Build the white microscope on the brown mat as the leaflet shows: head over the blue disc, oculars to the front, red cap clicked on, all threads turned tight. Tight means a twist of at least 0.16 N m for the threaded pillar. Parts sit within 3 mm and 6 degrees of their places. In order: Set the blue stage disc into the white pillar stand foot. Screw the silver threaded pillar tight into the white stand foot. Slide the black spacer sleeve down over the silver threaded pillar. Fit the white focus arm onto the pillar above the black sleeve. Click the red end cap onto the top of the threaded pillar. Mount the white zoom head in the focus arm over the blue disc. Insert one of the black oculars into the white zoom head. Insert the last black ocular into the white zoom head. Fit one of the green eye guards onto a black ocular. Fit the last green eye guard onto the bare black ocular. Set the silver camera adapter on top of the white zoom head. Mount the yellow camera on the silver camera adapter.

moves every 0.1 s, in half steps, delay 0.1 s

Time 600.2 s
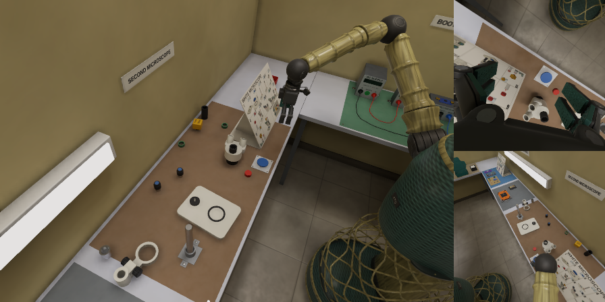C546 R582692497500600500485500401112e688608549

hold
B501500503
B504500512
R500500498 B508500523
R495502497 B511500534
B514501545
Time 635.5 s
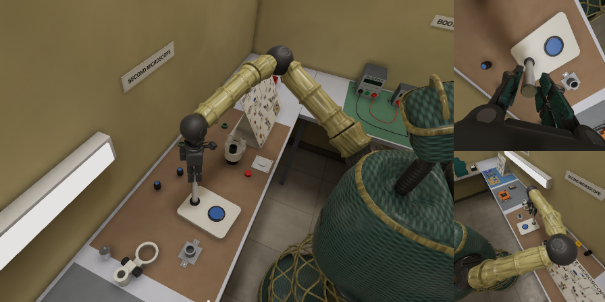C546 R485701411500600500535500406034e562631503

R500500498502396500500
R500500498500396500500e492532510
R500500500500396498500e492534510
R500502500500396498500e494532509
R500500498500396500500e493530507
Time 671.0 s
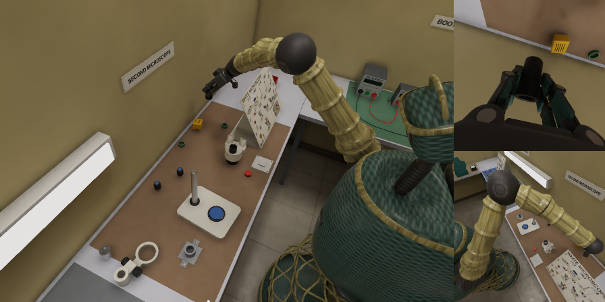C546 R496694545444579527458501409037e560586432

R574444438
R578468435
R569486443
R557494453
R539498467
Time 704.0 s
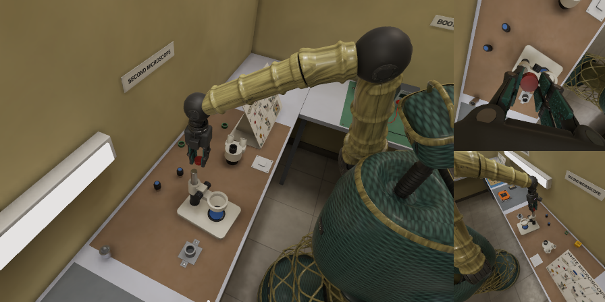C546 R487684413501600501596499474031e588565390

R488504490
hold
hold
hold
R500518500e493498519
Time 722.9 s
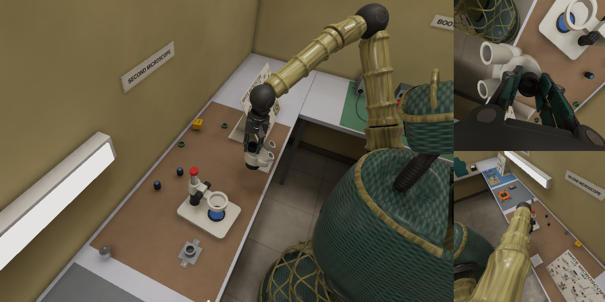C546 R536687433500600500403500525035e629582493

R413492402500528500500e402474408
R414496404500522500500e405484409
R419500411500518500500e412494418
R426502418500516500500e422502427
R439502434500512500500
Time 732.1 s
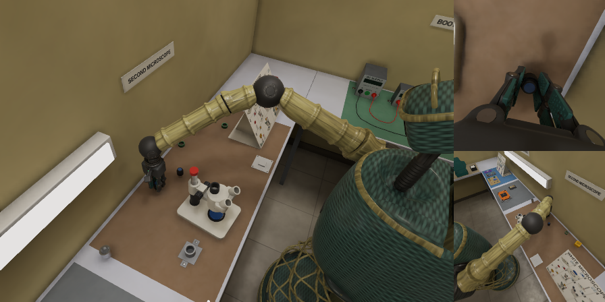C546 R443744427499600500409500541028e549637458

R513466506
R531446515502494498500
R549432522504490497500e542440531
R568418527506484497500e555424537
R584410526507478495500e567410533
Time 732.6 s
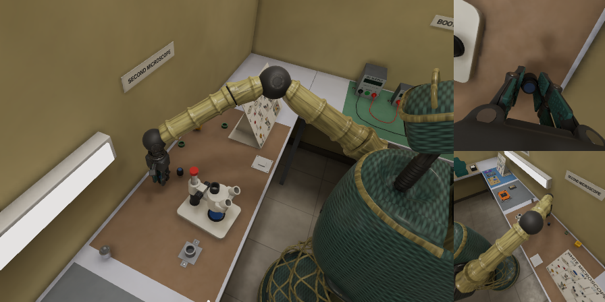C546 R451731431500600502406499535028e558622464

R593406518509472494500e574406527
R595410511513466496500e577410521
R598416505515462495500e582412514
R603420498515458495500e585414509
R607424487518454497500e590416504
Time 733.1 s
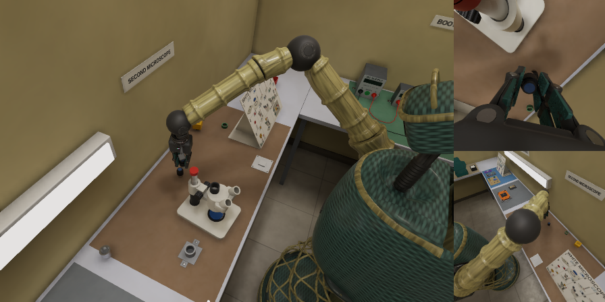C546 R477707435499599514400499504028e580596469

R608428479520450500500e593420498
R608436469521444502500e596424493
R608442458521442504500e598428491
R606450445521442506500e596436489
R602458433520442509500e591444486
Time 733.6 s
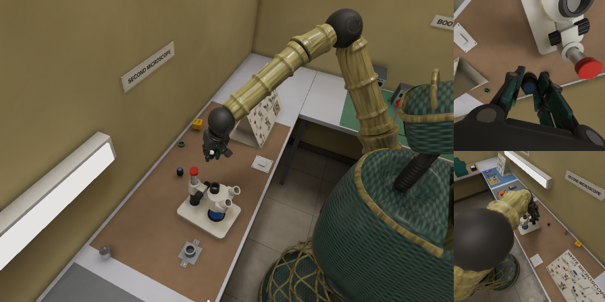C546 R507690427484594529411499454028e607576467

R594472420516444511500e579452478
R584486410514448512500e561460469
R569502409510458510500e536470461
R552514414508468509500e515478457
R536522427505476505500e490494469
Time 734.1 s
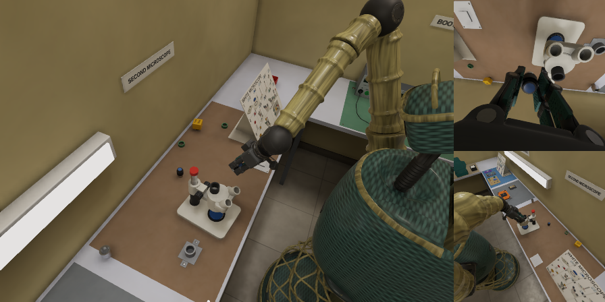C546 R528685407461587530439499421028e621566460

R524524439503484504500e467512498
R513520457500490502500e464514504
R506518475498494500500e479506494
R503508485e491502494
Re498502498
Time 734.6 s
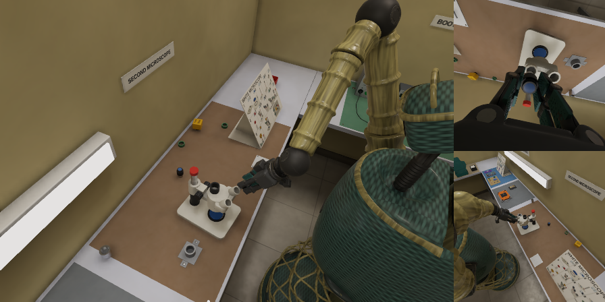C546 R534691393454585526451500413028e615567455

hold
R498500502
hold
hold
hold
R500498498
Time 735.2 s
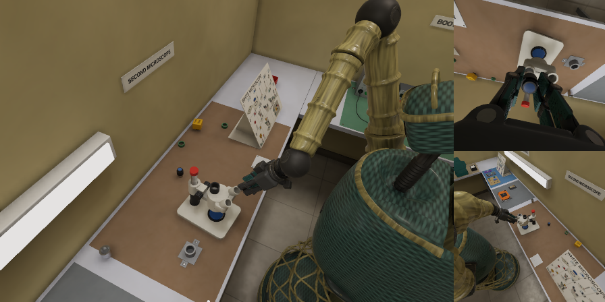C546 R534691392454585526451499413028e615567455

hold
R500500498
hold
hold
R495512505503500504500
R489526508503498506500
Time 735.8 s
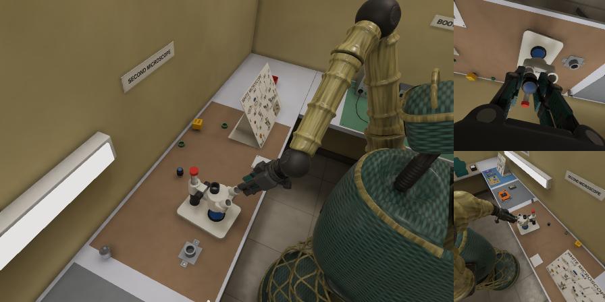C546 R534691392453585526451499413028e614567454

R489526506501498504500e482506493
R491520506500500502500e484508499
R493516507500500502500
R493512505
R491514504
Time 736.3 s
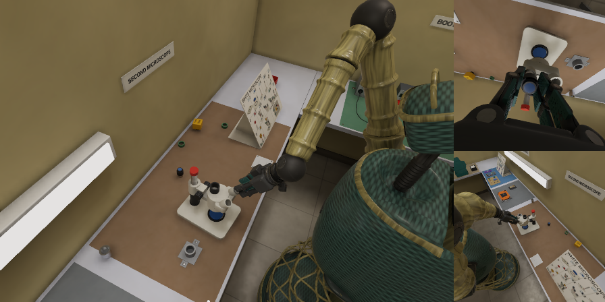C546 R531697394450583526452499413028e610568452

R489518506
R491516506
R494510503
R498504500
hold
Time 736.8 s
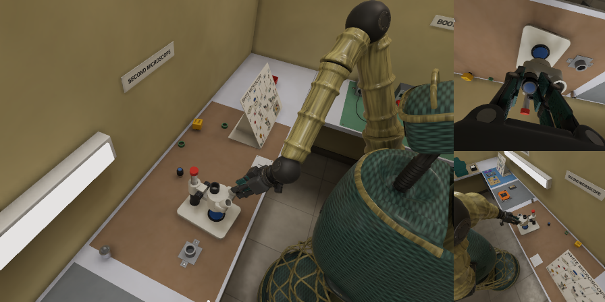C546 R529701396450583526451499413028e608570451

hold
R498502500500500500514
hold
hold
hold
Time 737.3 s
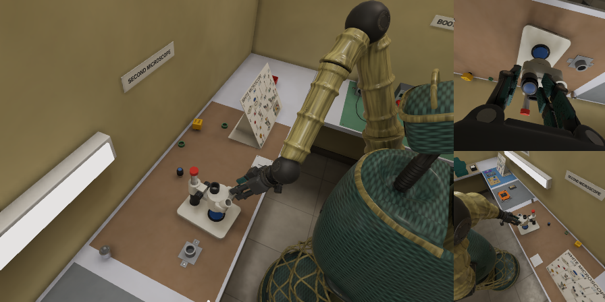C546 R529701396450583526451499413042e607570451

R507488495
R516470489
R524456488e535486512
R527452489e540486517
R514450500500500498500e539492526
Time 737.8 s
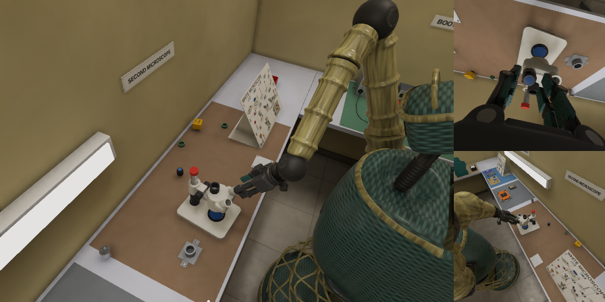C546 R534693393450583526452499412042e615567453

R495448515497500496500
R471448540497500494500
R449454566496498491500e512526581
R435472583494498487500e495544596
R425496595491498483500e479558597
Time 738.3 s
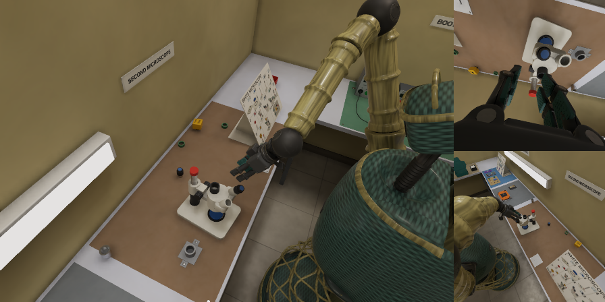C546 R524680406456587522453499412042e620572472

R424520597491496481518e465568589
R427544592490496477500e452576582
R427564582488496476500e439582570
R426576574488496476500e431586555
R422580563490496475500e422588540
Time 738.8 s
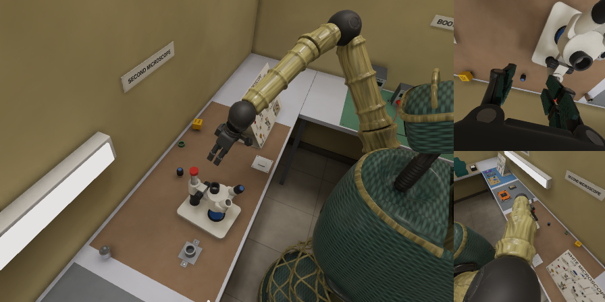C546 R503693430477597510456499410060e605594494

R418580553492496477500e417588525
R413580546493498481500e415586511
R408580543493498485500e417584501
R413578536494498487500e421580492
R420574528496498491500e428576486
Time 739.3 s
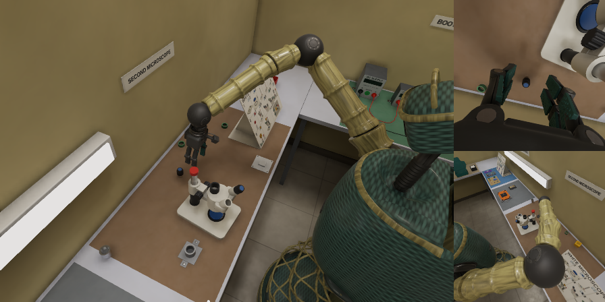C546 R479715444496600501458499409060e582618497

R431566522499498494500e440566484
R446554518500498498500e455552486
R461540511500500500500e467536488
R476528504500500500500e478524492
R488516500e489512496
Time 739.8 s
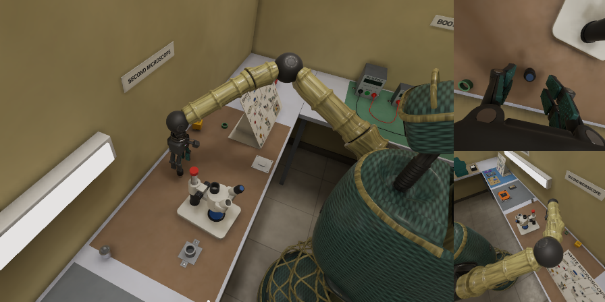C546 R466730448501600499459500409060e570633493

Re498504498
R500498500
hold
hold
R500520498
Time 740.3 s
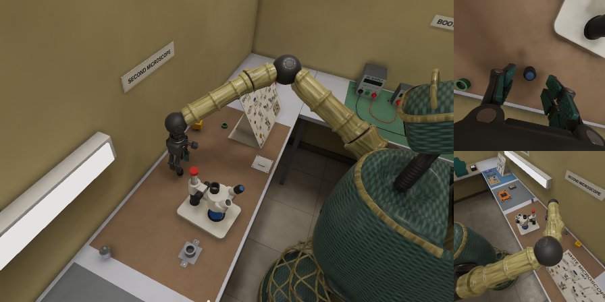C546 R465730448500600500460500409060e570633493

R497540496
R498548498
R500544498e490522502
R502534498e492520503
R502524500e494514501
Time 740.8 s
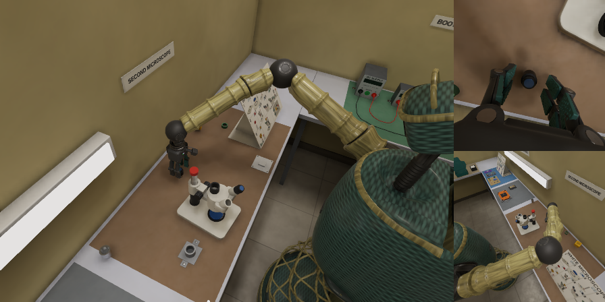C546 R465741448500600500460500409060e567638493

R500514500e496508501
hold
hold
hold
R500500500500500500460
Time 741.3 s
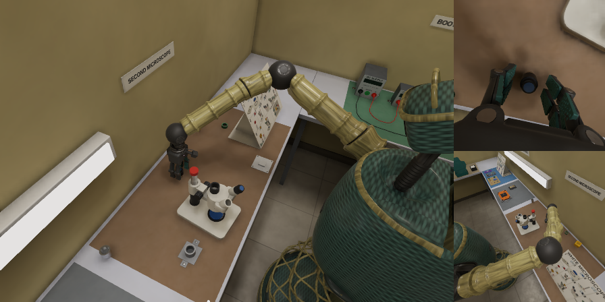C546 R465743448500600500460500409060e567639493

R500500500500500500460
R502500500500500500460
R500498498500500500473
R500500498
hold
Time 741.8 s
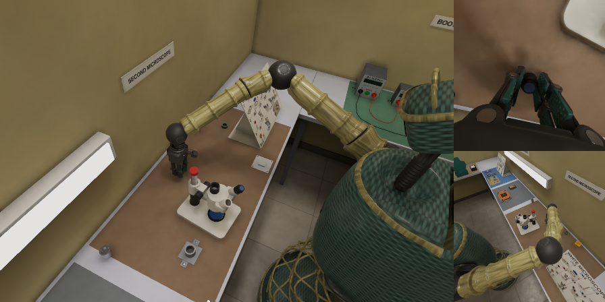C546 R465743448500600500460500409028e567639493

hold
hold
R504476499
R511450496502500502500
R527422489503502504500e532448507
R540406483503502504500e547436512
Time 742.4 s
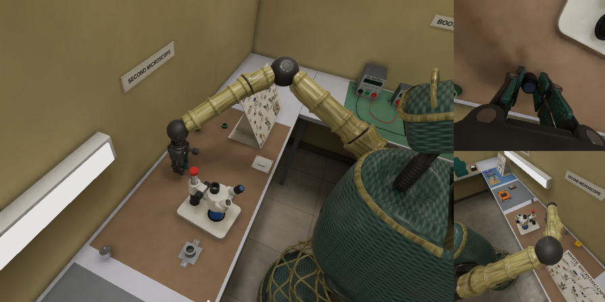C546 R468734447498600501459500409028e571632494

R553396478503500506500e557422510
R566394470503500508500e567414508
R574398460504502509500e572414505
R579406453504502511500e573416499
R582416447506502513500e574416491
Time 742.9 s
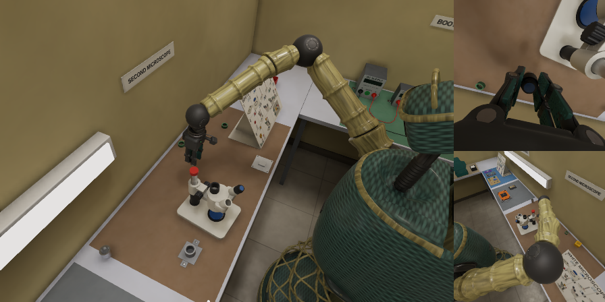C546 R486706438489599505458500409028e589609495

R584424438509504517500e571416479
R582428426510504521500e569412463
R576434415510504523500e562410446
R566442403512504524500e549412424
R556450394513504526500e538416404
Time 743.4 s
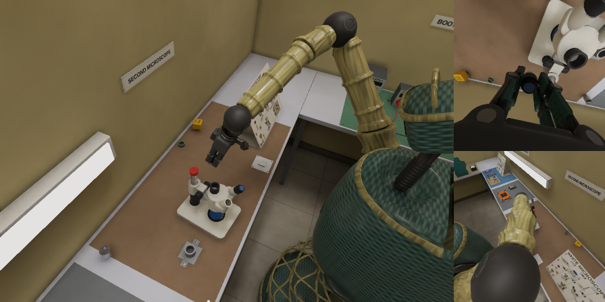C546 R508687417468594516455500411028e607584482

R549468388512504524500e523424390
R546486384510502521500e510438383
R546508392507502515500e500454386
R544522405506502509500e494468397
R538528426503500506500e489480417
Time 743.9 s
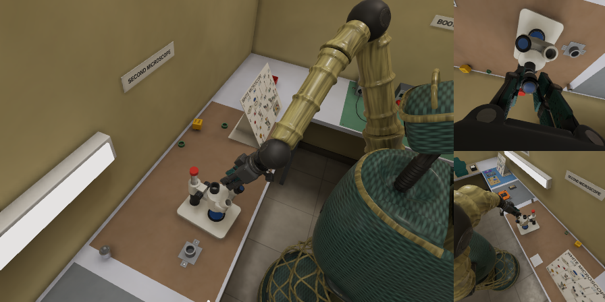C546 R521686388453585526452500412028e610568451

R531528446501500504500e489488437
R522524464500500502500e491494459
R515518479500500502500e492500475
R506510491e496500489
hold
